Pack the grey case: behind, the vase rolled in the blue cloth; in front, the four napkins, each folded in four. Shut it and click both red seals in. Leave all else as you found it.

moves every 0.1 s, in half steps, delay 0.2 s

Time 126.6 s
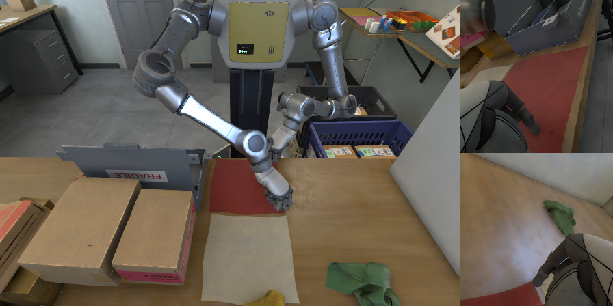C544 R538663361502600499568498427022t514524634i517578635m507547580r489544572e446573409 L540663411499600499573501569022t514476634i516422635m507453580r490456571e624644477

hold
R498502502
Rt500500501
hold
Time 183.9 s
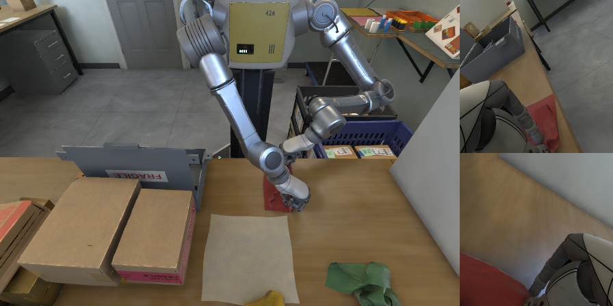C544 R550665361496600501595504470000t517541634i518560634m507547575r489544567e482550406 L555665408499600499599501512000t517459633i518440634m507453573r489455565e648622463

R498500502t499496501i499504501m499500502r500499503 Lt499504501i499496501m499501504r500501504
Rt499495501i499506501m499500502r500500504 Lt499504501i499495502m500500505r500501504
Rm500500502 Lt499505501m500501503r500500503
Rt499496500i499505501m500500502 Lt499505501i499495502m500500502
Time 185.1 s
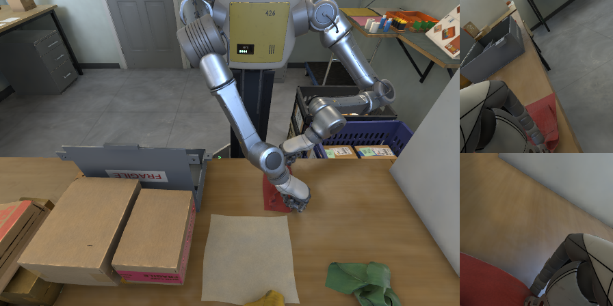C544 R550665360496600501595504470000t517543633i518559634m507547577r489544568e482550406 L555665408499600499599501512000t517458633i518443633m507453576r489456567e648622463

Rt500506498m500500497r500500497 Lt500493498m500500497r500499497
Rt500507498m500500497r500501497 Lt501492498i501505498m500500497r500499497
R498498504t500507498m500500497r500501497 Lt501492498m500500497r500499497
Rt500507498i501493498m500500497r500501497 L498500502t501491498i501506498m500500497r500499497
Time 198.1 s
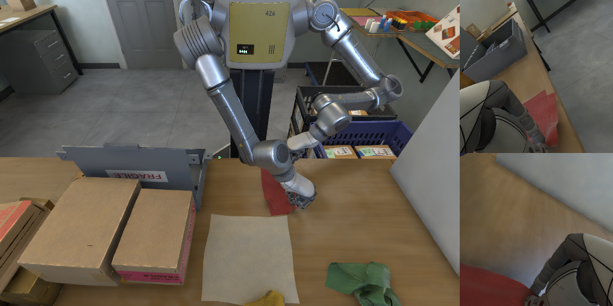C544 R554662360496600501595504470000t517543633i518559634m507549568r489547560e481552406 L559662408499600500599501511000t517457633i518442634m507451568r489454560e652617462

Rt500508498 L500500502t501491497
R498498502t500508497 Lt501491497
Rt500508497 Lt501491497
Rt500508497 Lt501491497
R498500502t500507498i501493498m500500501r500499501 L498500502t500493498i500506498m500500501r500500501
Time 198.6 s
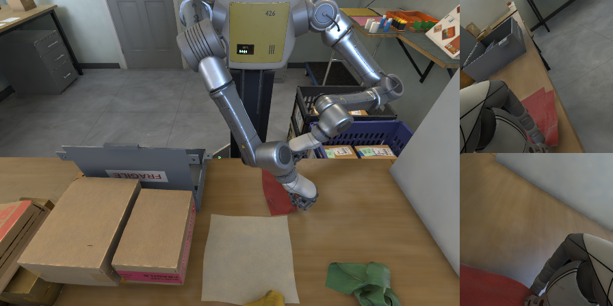C544 R555663360496600501595504470000t517543633i518559634m507549568r489547560e482553406 L559663408499600500599501511000t517457633i518442634m507451568r489454560e653616463

R498502502t500502500i501498500m500498504r500498505 L498502502t500498499i500501500m500500502r500502505
R498502502t499494501i499505501m500499507r500497508 L498504502t499505500i499494501m500501506r501503508
R498502502m500499509r500499506 Lt499505501i499494501m500501510r500501506
Rt499493501i499506501m500500507r500499506 Lt499507501i499493501r500501506
Rt499493500i499506500m500500505 Lt499507501i499493501m500500505r500500504
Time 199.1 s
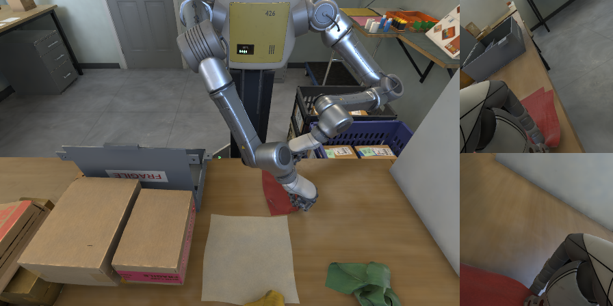C544 R555664360496600501595504470000t517541634i517562635m507547574r489544567e482554406 L559664408499600500599501511000t517460633i518439635m507452573r489456567e652617463

Rt499493500i499506500 Lt499507500i499494500
hold
hold
Rt500501500i500499500 Lt500499500
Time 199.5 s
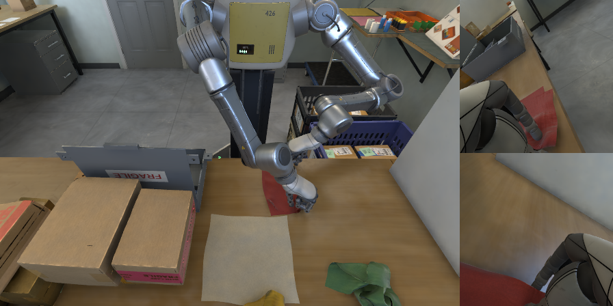C544 R555664360496600501595504470010t515532634i516569635m507547580r489543571e482554406 L559664408499600500599501511010t515468634i516431635m507453580r489456571e652617463

Rt500498500i500503500 Lt500503500i500496500
Rt499496500i500505500 Lt499504500i500495500
hold
hold
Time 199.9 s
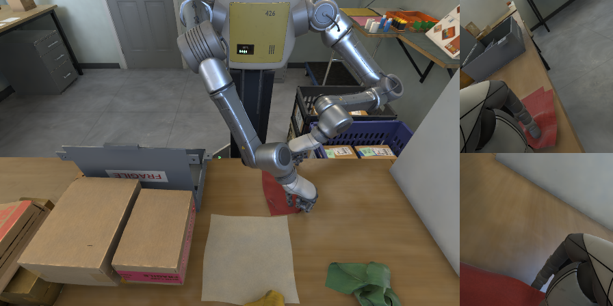C544 R555664360496600501595504470014t515529634i516572636m507547580r489543571e482554406 L559664408499600500599501511015t515471634i516427635m507453580r489456572e652617463

hold
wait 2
R498490504 L498492502
R498478504 L498484502
R498466502 L498474502
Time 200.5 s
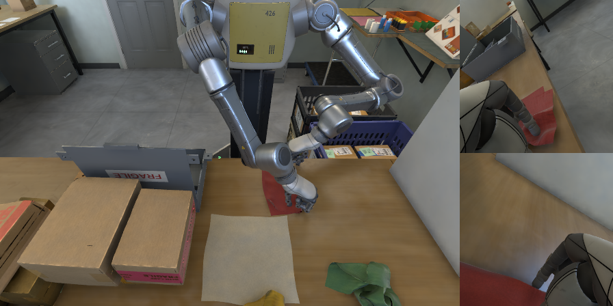C544 R555663360496600501595504470018t515527634i516574636m507547580r489543571e482553406 L559663408499600500599501511018t515473634i516426635m507453580r489456572e653617463

R498458502 L498468502
R498452502 L500466500
R498454502t500499500 L498468502
R496466502500496500500 L496476502500500498500
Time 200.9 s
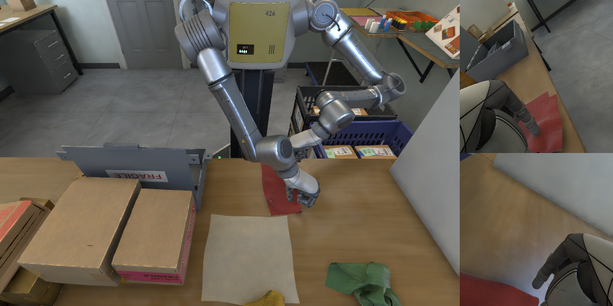C544 R555655360496600501595504470018t515527634i516574636m507547580r489543571e481546407 L559657408499600499599501511018t515473634i516426635m507453580r489456572e654614461

R494476502500492498500t500499500i500501500 L494486502502500496500
R488486502500486498500t500499500 L486494500502500494500
R482490502500480498500t500499500i500501500 L476498500500500490500
R474492504500478498500t500498500i500502500 L466498504500500488500
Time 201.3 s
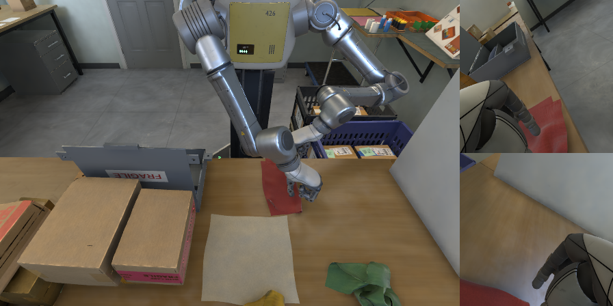C544 R554650360497600501597503476019t515526634i516575636m507547580r489543571e481541407 L558654408502600500599498511018t515473634i516426635m507453580r489456572e653613458

R466492504500478498500t500499500 L456496504502500490500
R458494504500478498500t500498500i500502500 L446498504502500490500
R454496504500478498500 L440500504500500490500
R456498506502478498500i500501500e466518496 L440500502500500490500
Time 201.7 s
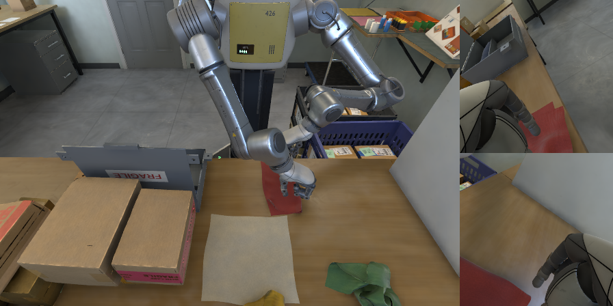C544 R548648360498600500600502492021t514525634i517577636m507547580r489543571e476541407 L550654408510600501599490511018t515473634i516426635m507453580r489456572e644616450

R458496504502482498500t500499500i500501500e462520496 L446498502500500492500
R466498502500488498500e472518496 L456498504500500494500
R476498504500492498500t500499500e480514498 L470498504500500496500
R488498504e490514498 L484498502500500498500
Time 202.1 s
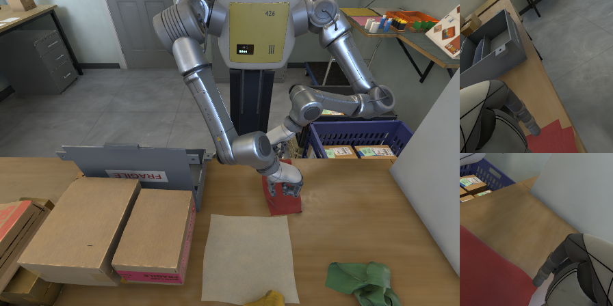C544 R539648360500600500600500506023t514523634i517578636m507547580r489543571e469543406 L539654409516599502598484511018t515473634i516426635m507453580r489456572e633619443

R496498502500498500500e502506500
R500498502e508504500
Re504506500
hold
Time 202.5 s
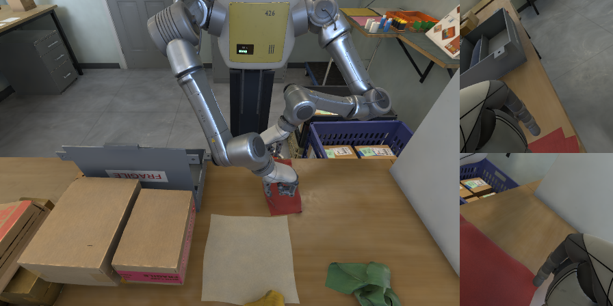C544 R538648361500600500600500508024t514523634i517578636m507547580r489543571e467543406 L537654409517599502598483511018t515473634i516426635m507453580r489456572e631619441

hold
R500498504500506500500 L498500502
R500498506500510500500
R502496506500516500500 L498500504
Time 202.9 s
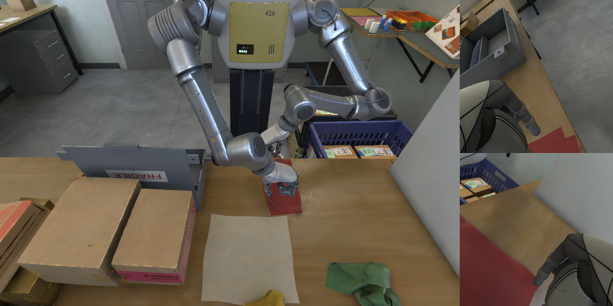C544 R538648361500600500600500506024t514523634i517578636m507547580r489543571e467543406 L537654408517599502598483511018t515473634i516426635m507453580r489456572e631619441

R504494508500524500500i500501500 L498502504
R504494510500530500500
R504494510500532500500 L498502504
R504496508500532500500 L498502504
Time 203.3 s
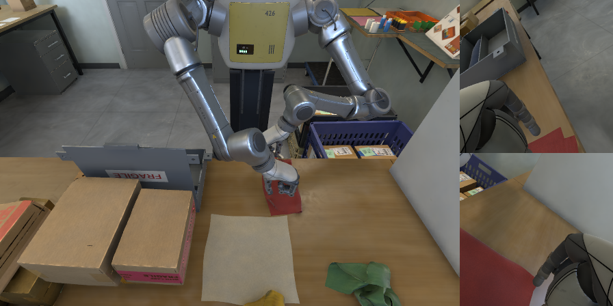C544 R539648362500600500599500490024t514523634i517579636m507547580r489543571e464541406 L537655409517599502598483511018t515473634i516426635m507453580r489456572e631619442

R504496508498532500500t500499500 L498502502
R504496508498534500500 L500502502
R502496508500534500500 L500502504
R502498508500534500500 L498502504
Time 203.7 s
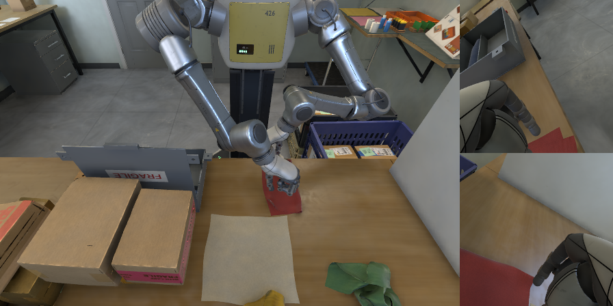C544 R540647363500600500594500465025t514522634i517579636m507547580r489543571e459540407 L537656409517599502598483511018t515473634i516426635m507453580r489456572e631620442

R502498506500534500500t500499500i500501500 L498502502
R500498504500532500500 L498502502
R500498504498532500500e492510500 L498502502
R500498504498534500500
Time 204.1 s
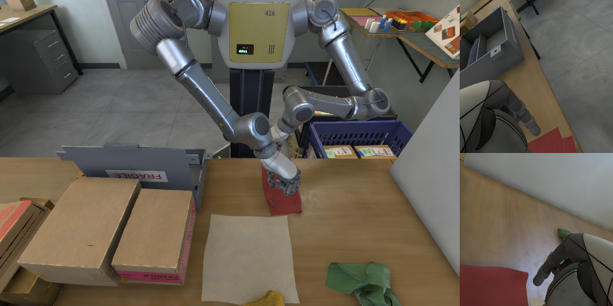C544 R540647364500600501582501443026t514522634i517580636m507547580r489543571e456542407 L536657409517599502598483511018t515473634i516426635m507453580r489456572e631620442

R498498502500534500500 L500502502
R496500502500532500500
R496500502498532500500 L498502504
R494500500498534500500e510508498 L498502504
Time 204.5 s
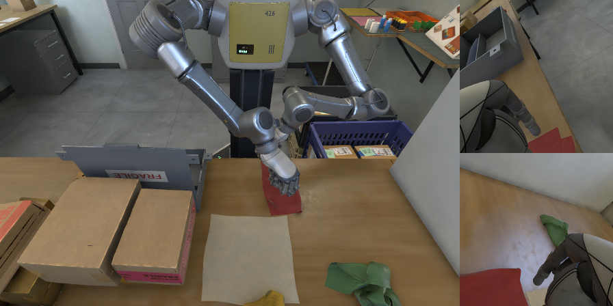C544 R540647364500600500565500424026t514521634i517580636m507547580r489543571e455544407 L536657409517599502598483511018t515473634i516426635m507453580r489456572e631621443

R492502500500534500500
R492502500500532500500 L500502502
R490502500500532500500
R488502498500534502500 L498502504
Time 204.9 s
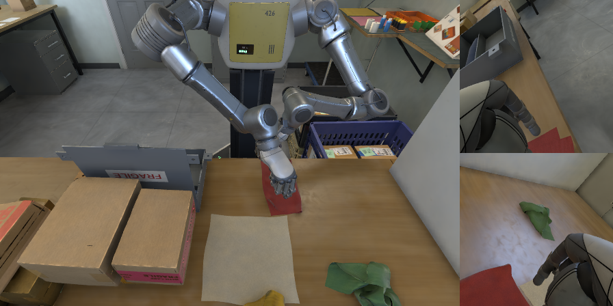C544 R539648364500600500541500409026t514521634i517580636m507547580r489543571e456546406 L536658410517599502598483511018t515473634i516426635m507453580r489456572e631621443

R490502498500534502500
R492502500498532500500e520506498 L498502502
R490504500498532500500 L498502502
R488504498500534502500 L498502504
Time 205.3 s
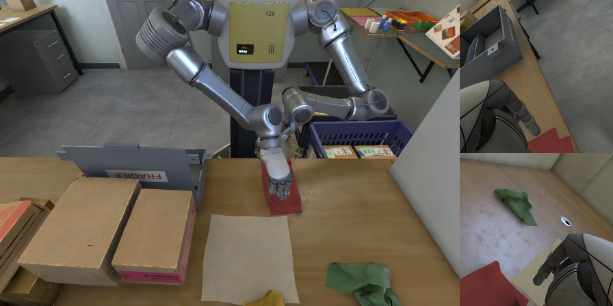C544 R537648363500600500520500402026t514521634i517580636m507547580r489543571e459547406 L536659410517599502598483511018t515473634i516426635m507453580r489456572e631621443

R490504498500534502500 L498502504
R492504500500534500500 L500502502
R492504500500534500500e522510498 L500502502
R492506500498532500500e528510498 L498504502e496504502
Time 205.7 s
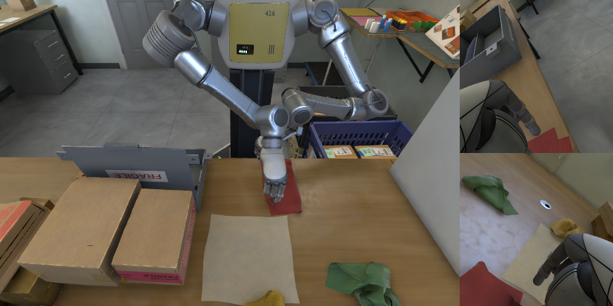C544 R535650362500600500495500400026t514521634i517580636m507547580r489543571e463550406 L536659410517599502598483511018t515473634i516426635m507453580r489456572e631622444

R494508500498532502500 L498504502
R494510500500530502500 L500504502
R496506500500524500500 L500502500
R496512502500514500500 L498506502
